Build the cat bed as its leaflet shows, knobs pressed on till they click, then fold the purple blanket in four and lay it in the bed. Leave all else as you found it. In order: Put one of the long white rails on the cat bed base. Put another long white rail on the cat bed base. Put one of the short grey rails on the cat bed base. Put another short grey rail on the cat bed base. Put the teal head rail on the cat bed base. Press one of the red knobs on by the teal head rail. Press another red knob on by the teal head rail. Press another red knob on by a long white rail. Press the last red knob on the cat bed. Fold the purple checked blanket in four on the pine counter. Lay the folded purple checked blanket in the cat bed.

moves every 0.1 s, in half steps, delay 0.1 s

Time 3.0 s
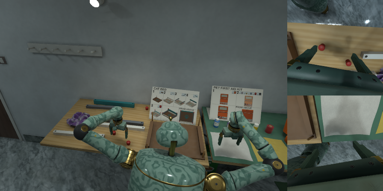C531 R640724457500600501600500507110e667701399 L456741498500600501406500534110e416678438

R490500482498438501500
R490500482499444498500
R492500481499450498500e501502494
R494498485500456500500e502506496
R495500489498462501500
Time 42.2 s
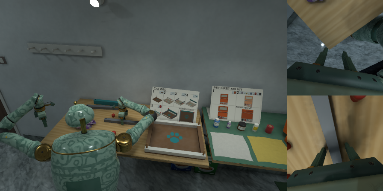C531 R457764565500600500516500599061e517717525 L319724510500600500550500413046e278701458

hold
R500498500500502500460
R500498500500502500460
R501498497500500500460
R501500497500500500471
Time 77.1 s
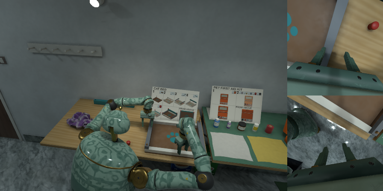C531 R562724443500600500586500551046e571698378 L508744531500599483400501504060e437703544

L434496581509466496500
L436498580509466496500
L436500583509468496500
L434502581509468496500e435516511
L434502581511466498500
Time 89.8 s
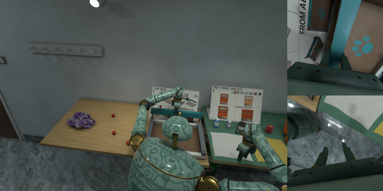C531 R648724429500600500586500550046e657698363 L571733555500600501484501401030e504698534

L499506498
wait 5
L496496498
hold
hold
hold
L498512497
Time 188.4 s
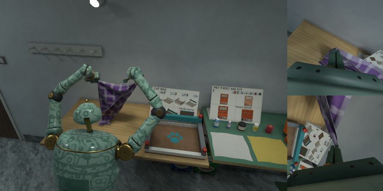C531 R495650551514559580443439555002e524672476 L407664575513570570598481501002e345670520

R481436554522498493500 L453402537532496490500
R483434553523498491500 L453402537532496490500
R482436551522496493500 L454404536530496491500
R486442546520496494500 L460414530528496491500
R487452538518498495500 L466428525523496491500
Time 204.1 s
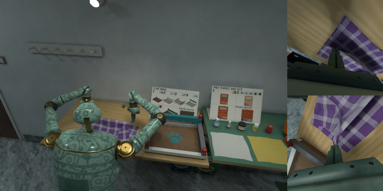C531 R481740536496596474441519579002e530701496 L383740558496596473598509517002e325701532

R508570550485500503500 L509570559488500503500
R507568549487500502500 L510568556487500502500
R504558541489500502500 L507560549488500501500
R504548534491500501500 L506550540491500501500
R504534524494500499500 L505534528
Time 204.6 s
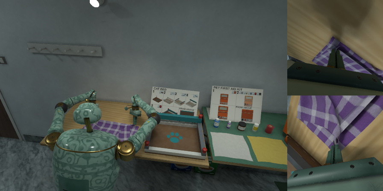C531 R483758550493592461441528575002e521709506 L385758573494592460598513515002e340708539

R501522516497500499500 L504522519498500501500
R500510507 L501510509
hold
hold
hold
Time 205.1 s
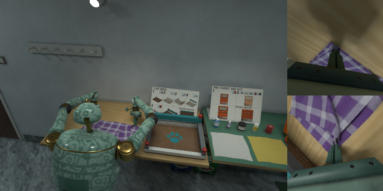C531 R484763553493591459441530575002e517712509 L386762577493591459598514515002e346711541

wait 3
L500498500
L500498500498500501500
hold
hold
R499498498500500500528 L502500499500500500528
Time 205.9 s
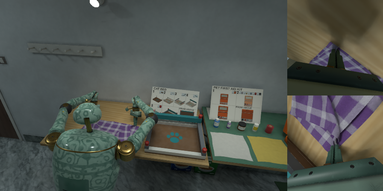C531 R484763553493591459441529575002e517712509 L386762577493590458598515515002e347711541

hold
L499498498
hold
hold
hold
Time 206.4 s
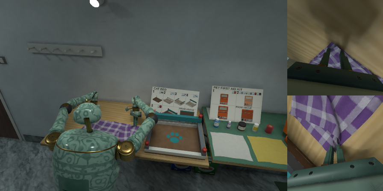C531 R484763553493591459441529575026e517712509 L386762577493590458598515515030e347711541

L502496499
L501480502
L504462502503502501514
L514446488504504499500
R501496497 L522438468508508497500
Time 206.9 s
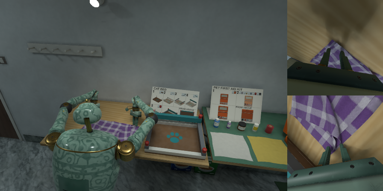C531 R484763553493591459441530575030e517712509 L386758577493591458598514515030e349709541

R499480503 L528452442512514497500
R496462508500498500516 L535472420512516497500
R480444514504492502500 L535484410514516495500e458512495
R462436519508484504500 L537488409514516495500e469516497
R441448516511478505500 L537490409514516495500e483516500
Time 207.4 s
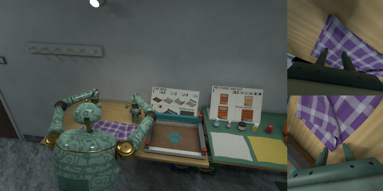C531 R482755555493591460438528574046e514707510 L395748561491595470599510504044e339704538

R423468512513472505500 L536492407513518494500
R416482509513470508500 L537494409513518494500
R415488510513470508500 L539498408513516494500
R415494510514470510500 L539500408512516492500
R415498510512470511500 L539502408512518492500
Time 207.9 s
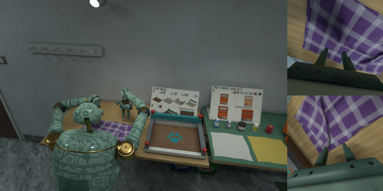C531 R462746559497595469420517557046e501702515 L405746536492599486599506489044e339708539

R414502508511470512500e452514516 L540504410512518492500
R416508509511472512500e452518516 L538508411512518492500
R428526508510476510500e461526514 L533524421509514492500
R441540506508482509500 L529538439507510493500
R466540504506490505500 L517540464502508496500
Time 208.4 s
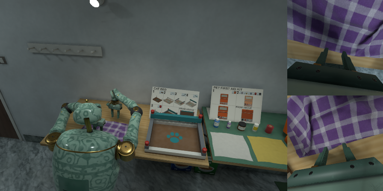C531 R439749562495597478406503534046e488705519 L415749512498600498596501473044e352712542

R487532499502496503500 L506532484
R497518499 L503518493
L501506497500500500500
hold
R501498497
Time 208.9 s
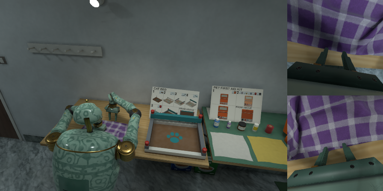C531 R434756563494598480405500530046e486710521 L417756507500600500595500470044e356717542

hold
hold
R501512502 L501512497
R502526503 L499526496
R502532503 L498532494
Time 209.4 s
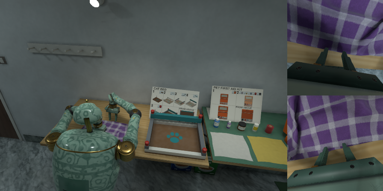C531 R435758563494598480405500530046e486711521 L417758507500600500595500470044e356717542

R501530502 L498528494
R500522500 L499522496
R500514500 L499514498
R500506500 L499506498
hold
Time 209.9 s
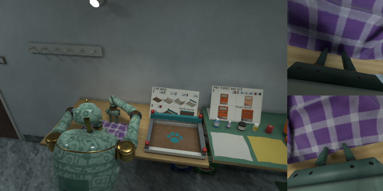C531 R435764564494598480405500530046e487715521 L417765506500600500595500470044e356722543

L500500500
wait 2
L500502500
L500504500
L500504500
hold
L500504500500500500500
hold
R500504500500500500490 L500504500500500500492
R501504497
R501504497501500502490 L500504500500500500493
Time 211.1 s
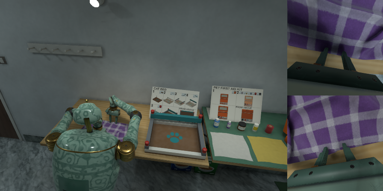C531 R435764564493598480405499530041e487715521 L417765506500600500595500470036e355723543

hold
R500506500500500500490 L500504500501500502491
hold
R499504498499500498492 L500504500500500500493
hold
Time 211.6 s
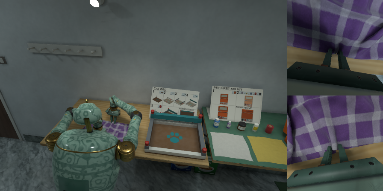C531 R435764564492598481405498530021e488716521 L417765506500600501595500470020e356722543

R500506500500500500493 L499504498498500501493
R500506500500498500493 L500504500498500501493
R501504497500500500495 L498504501500500500495
R500506500500500500495
L499504498
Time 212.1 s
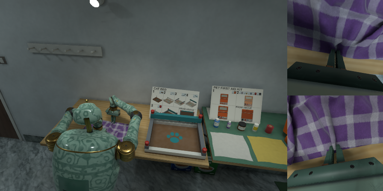C531 R435764563493598481405499530009e488715521 L417765506501600500595500470004e355722543

hold
R502504499 L498504501
L499504498
R500504500
hold
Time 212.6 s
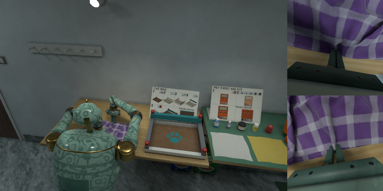C531 R435764563492598481404498529009e488715521 L417765506501600500595500470002e355722543

hold
R501486502502502499500 L497486499498502501500
R505464504 L497464502497502502500e497486499
R507434503504504499500 L497434507496504501500
R509412503507508500500 L495412511496508501500
R513400505509512499500e504448488 L492400517497512502500
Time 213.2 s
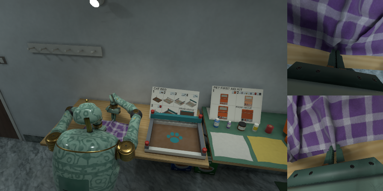C531 R436757564492598483405498531009e488710520 L417757507500600498595499468002e355718542

R517396508509516499500 L491396523499516503500
R525398507510520500500 L487396531504520502500
R529400507511524502500 L484400537506526501500
R532408507509530503500 L483410543510530500500
R533420506509532503500 L482420548516532501500
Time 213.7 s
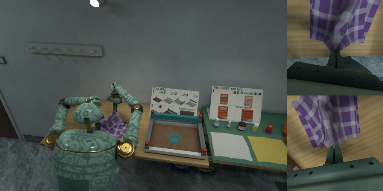C531 R442728566490599494412494547004e490695516 L414729515498600499588501452002e349696537

R535432505511534505500 L483432550517534500500
R535442505511534505500 L485442549517534500500
R533448506509532503500 L483448550518534502500
R529450504509532503500 L485450552517534503500
R527452501511534505500 L489452554516534501500
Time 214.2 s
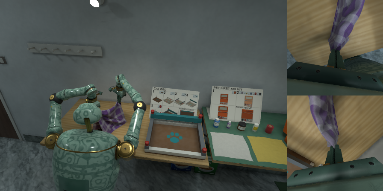C531 R451710568486599507431485571004e496686510 L409710529500599515568511428002e341679527

R527454501510534508500 L490454556514534503500
R524456500510532508500 L491458557513534505500
R523458499510532508500 L495460559515534507500
R519460496511534509500e524498489 L496460561515534507500
R518462495511534509500e523504491 L497462563513536508500
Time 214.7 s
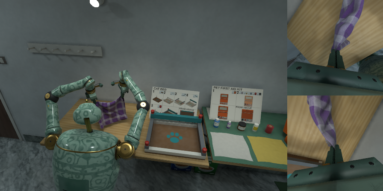C531 R458698568484596521459474587004e501682505 L406698545503596527541524412002e338672520

R515466494510534510500e523500487 L498466564513536508500
R515466494510534510500e520496486 L501468565512534511500
R514466493510534510500 L501468565512534511500
R514468493511532512500 L501468562511534509500
R513472494510528510500 L502474557510530508500
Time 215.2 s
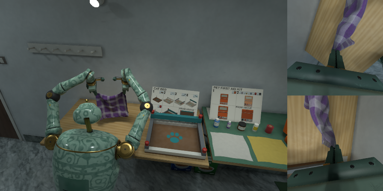C531 R463688567484592536492463592004e507681502 L406688563505593536508536407002e343669518

R511476495507524507500 L502478549508526509500
R508482494506518505500 L502484535507518507500
R505486497504512502500 L502488521505512504500
R502492496501506502500 L500494510
hold
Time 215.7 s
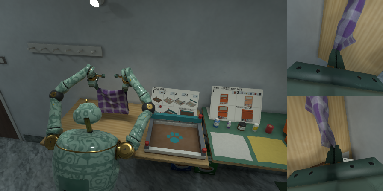C531 R466682566486588545514457589004e510680500 L406682575507591541486542410002e349668519

hold
hold
hold
hold
hold
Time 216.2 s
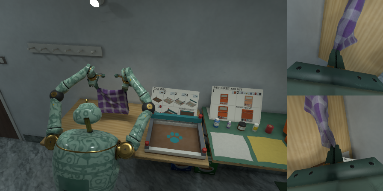C531 R466682566486588545515457589004e510680500 L406682576507591542486542410002e349668519

hold
hold
B500495500
B500488500
B499481500
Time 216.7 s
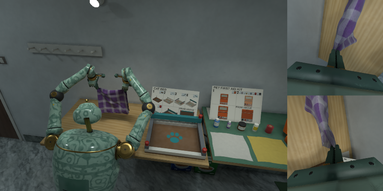C531 R466682566486588545514457589004e511680500 L406682576507591541486542410002e350668519

B499474500
B499468500
B498461500
B498455499
B498450499
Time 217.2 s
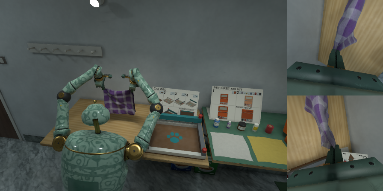C531 R482682562486588545515457589004e526680496 L422682573507591541486542410002e366668515

B497445500
B497441500
B497438499
B497436499
B497434499
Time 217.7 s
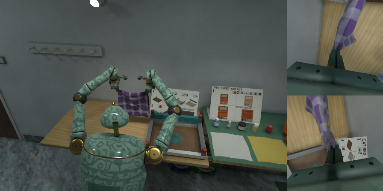C531 R513682555486588545515457589004e557680489 L453682566507591541485542410002e396668509

B497432499
B497432500
B497434500
R497498499 B497435499
B498438499
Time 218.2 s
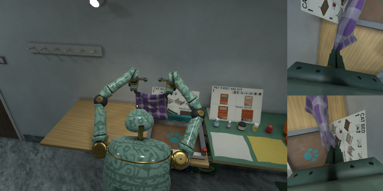C531 R550682547486588545515457589004e593680481 L490682558507591541485542410002e433668501

B498441499
B497445499
B498450500
B498454500
B498460500
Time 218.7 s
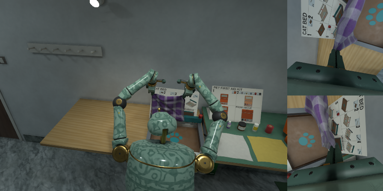C531 R582682541486588545515457589004e625680474 L522682551507591541485542411002e464668495

B499467499
B499473499
B499480500
B499487500
hold
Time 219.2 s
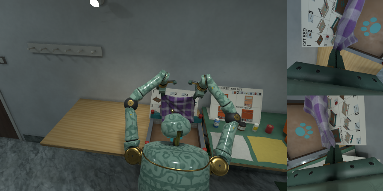C531 R599682537486588545515457589004e642681471 L539682547507591541485542411002e481668491

hold
hold
hold
hold
hold
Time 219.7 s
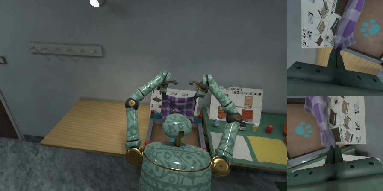C531 R600682537486588545515457589004e643681470 L540682547507591541485542411002e483668491

hold
hold
hold
hold
hold
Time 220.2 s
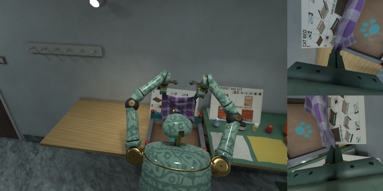C531 R600682537486588545515457589004e643680470 L540682547507591541485542411002e483668491

hold
hold
hold
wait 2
R504514502 L503514501
R508532509500498500500 L508532504500498500500
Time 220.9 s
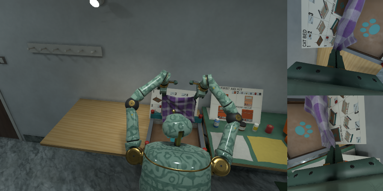C531 R600683537487588545515457589004e643680470 L540683547507591541485542411002e483668491

R510548518494498502500 L510546515494498499500
R507556522488498501500 L508556519488498501500
R505562518488500501500 L504562517489500502500
R502564511491500501500 L501562512491500501500
R501560497494500502500 L499560498
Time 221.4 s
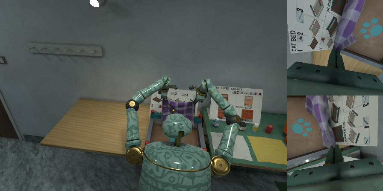C531 R602698542485591538515464592004e646688474 L542698551506594535485535408002e483674496

R498556482496500501500 L498558482496500501500
R494548456492500503500 L493550454491502501500
R490544429487500502500 L489542427487500502500
R488546411482500502500e532534490 L486546413482500502500
R487552410481500504500 L485552408479500505500
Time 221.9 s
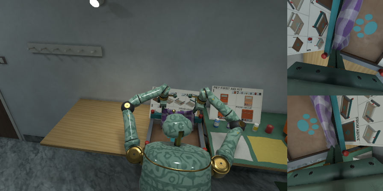C531 R600713531484594530515472595004e654698473 L541713541505596527485528405002e475680500

R488558419479500505500 L487556417479500505500
R489560427478500503500 L489560427479500505500
R491562434479498502500 L490562436478500503500
R493566440481500504500 L491566441479500502500
R492568445481500504500 L492568445481500504500
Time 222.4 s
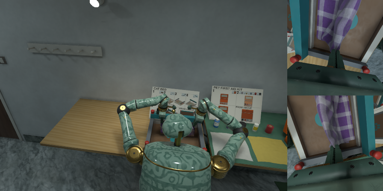C531 R597730511481597514516489598004e661709470 L538730521502600509485509402002e467687502

R491570448478498503500 L493568447481500504500
R491570448478500503500 L491570448481500504500
R494568448481500504500 L490570451481500504500
R494564453482500502500 L493564454482500502500
R493558458484500501500e504548492 L495556457484500501500
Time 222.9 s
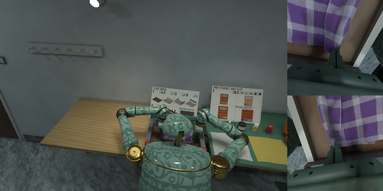C531 R595750497478597496516508598004e665723468 L535750507498600491485491402002e464700506

R495542467487500502500e503540493 L495542467487500502500e497540509
R497528478492500503500 L495528479491500501500
R498514489 L498514489496500501500
hold
hold
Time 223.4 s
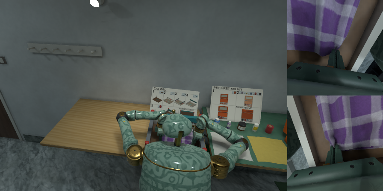C531 R594759491476596488516516597004e667732466 L534759501497599483485483403002e463708508

hold
R501500497499500498526 L501500497500500500528
hold
hold
R500498500 L500498500
R500486500 L500488500
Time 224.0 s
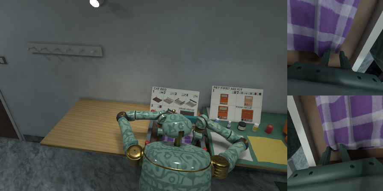C531 R594759491477596487516517597030e666732466 L534759500497598483485483403030e464708509

R500468500 L500472500
R499442498 L499448498
R502416499 L499424498
R511402498500500500540 L493412500
R524402496 L483408504
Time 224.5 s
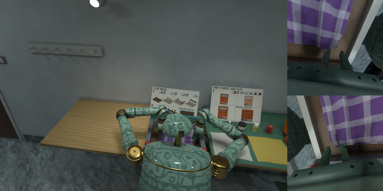C531 R594743491476596488516516597031e665724468 L534745501497599483485483403030e464702507

R544410494 L467414505500500500540
R565424492 L448424509
R577440488 L430438511
R580456489 L417454513
R568470490 L417468513
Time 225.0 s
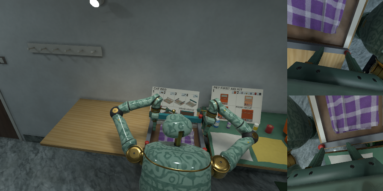C531 R610722488476596488515516597070e671708459 L520724503498599483485483403070e455690498

R550480492 L423474514
R531490496 L436480512
R513496498 L455486509
L475494505
L489498502
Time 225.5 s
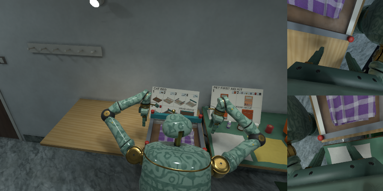C531 R620718487476596488515516597070e675704450 L503719507498599483485483403070e442688488

hold
hold
hold
hold
hold
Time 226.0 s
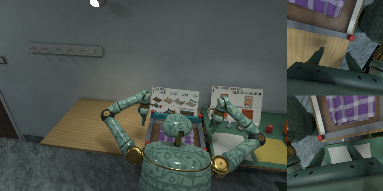C531 R620719487476596488515516597070e675704450 L503719507497599483485483403070e442687487

hold
hold
hold
hold
hold
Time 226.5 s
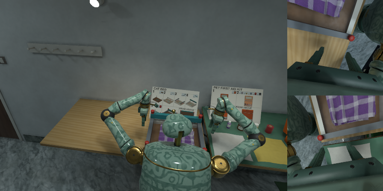C531 R620719487476596488515516597070e675704450 L503719507497599483485483403070e442687487

done
